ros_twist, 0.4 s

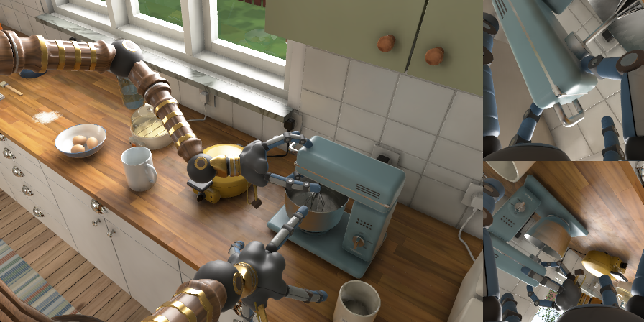R 783 -137 1086, 50 51 -69, -71 70 0, 195, tips 0 -110 179, 146 0 158, 0 110 179, -146 0 158. L 915 157 1151, 100 -3 3, 3 -2 -100, 78, tips 0 47 179, 116 0 177, 2 -51 179, -116 0 177. Camera 631 -634 1850, 10 75 -65, 99 -14 0

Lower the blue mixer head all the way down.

right_twist: {linear: {x: 0.001, y: 0.001, z: 0.000}, angular: {x: 0.00, y: 0.00, z: 0.00}}
right_gripper: {position: 0.195}
right_thumb: {thumb_x: 0.000, thumb_y: 0.000, thumb_z: 0.000}
right_index: {index_x: 0.000, index_y: 0.000, index_z: 0.000}
right_middle: {middle_x: 0.000, middle_y: 0.000, middle_z: 0.000}
right_ring: {ring_x: 0.000, ring_y: 0.000, ring_z: 0.000}
left_twist: {linear: {x: -0.046, y: 0.001, z: 0.011}, angular: {x: 0.00, y: 0.00, z: 0.00}}
left_gripper: {position: 0.086}
left_thumb: {thumb_x: 0.000, thumb_y: 0.021, thumb_z: 0.000}
left_index: {index_x: 0.011, index_y: 0.000, index_z: -0.005}
left_middle: {middle_x: 0.000, middle_y: -0.023, middle_z: 0.001}
left_ring: {ring_x: -0.012, ring_y: 0.000, ring_z: -0.005}
